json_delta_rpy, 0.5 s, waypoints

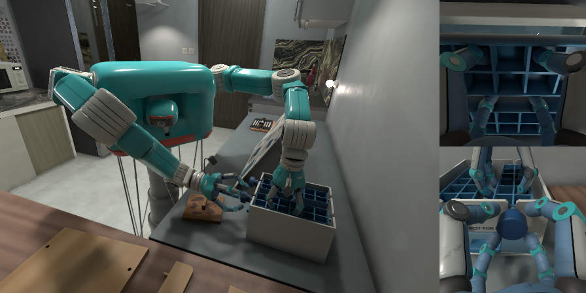R 477 69 108, 81 58 -10, 35 -61 -71, 41, tips 0 -27 121, 26 0 121, 0 28 122, -28 0 123. L 561 147 101, -1 0 -100, -17 -99 0, 55, tips 0 37 123, 36 0 122, 0 -31 122, -33 0 122. Base. Camera 856 -293 504, -74 53 -42, 57 82 4

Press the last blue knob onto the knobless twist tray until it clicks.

{"right": {"position": {"x": -16.1, "y": -13.2, "z": 2.9}, "rotation": {"roll": 0.1, "pitch": 0.3, "yaw": 0.5}, "grip": 0.38, "thumb": {"thumb_x": 0.0, "thumb_y": -3.3, "thumb_z": 1.1}, "index": {"index_x": 3.3, "index_y": 0.0, "index_z": 1.2}, "middle": {"middle_x": 0.0, "middle_y": 2.5, "middle_z": 0.9}, "ring": {"ring_x": -1.3, "ring_y": 0.0, "ring_z": 0.0}}, "left": {"position": {"x": -0.7, "y": 1.7, "z": 17.2}, "rotation": {"roll": -0.4, "pitch": 0.0, "yaw": -0.7}, "grip": 0.55, "thumb": {"thumb_x": 0.0, "thumb_y": 0.9, "thumb_z": 0.5}, "index": {"index_x": 8.5, "index_y": 0.0, "index_z": 1.9}, "middle": {"middle_x": 0.0, "middle_y": -15.2, "middle_z": 0.6}, "ring": {"ring_x": -6.9, "ring_y": 0.0, "ring_z": 0.5}}}
